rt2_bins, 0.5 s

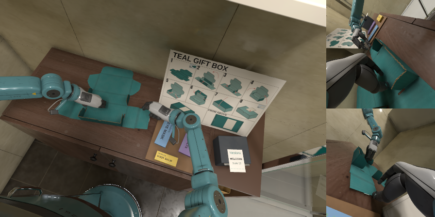R 542 -99 30, 16 51 -84, 25 80 54, 15, tips 13 24 125, 15 66 126, 6 43 74. L 508 120 17, 27 4 -96, -15 99 0, 12, tips 15 -28 124, 15 -66 126, 7 -43 74. Base. Camera 210 -199 797, 43 5 -90, 28 -96 8

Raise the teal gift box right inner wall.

0 126 140 149 128 128 128 249 130 131 127 128 128 128 128 128 128 128 128 128 128 128 128 208 128 128 128 129 128 128 128 128 128 128 128 128
